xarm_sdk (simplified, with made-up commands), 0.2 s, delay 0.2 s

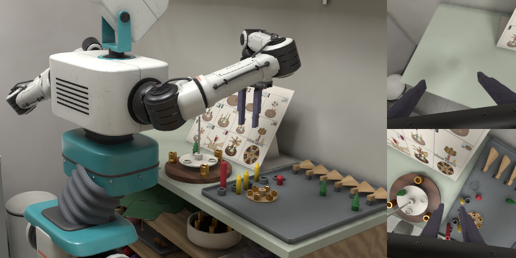R 486 -103 190, -1 0 -100, 23 -97 0, 38. L 371 474 159, 47 17 -87, 34 -94 0, 128. Base. Camera -683 -1168 618, 64 72 -28, 75 -66 2
right.set_servo_cartesian([486.5, -103.2, 189.7, -179.9, 0.3, 13.5])
right.set_gripper_position(251)
left.set_servo_cartesian([371.0, 474.4, 158.7, 179.8, -30.0, 20.0])
left.set_gripper_position(850)
base.move(0.0, 0.0, 0.0)

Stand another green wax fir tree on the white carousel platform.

right.set_servo_cartesian([512.6, -191.1, 161.6, -180.0, 0.0, 3.0])
left.set_servo_cartesian([371.0, 474.4, 158.6, 179.9, -30.0, 20.0])
base.move(-0.1, 0.0, 0.0)
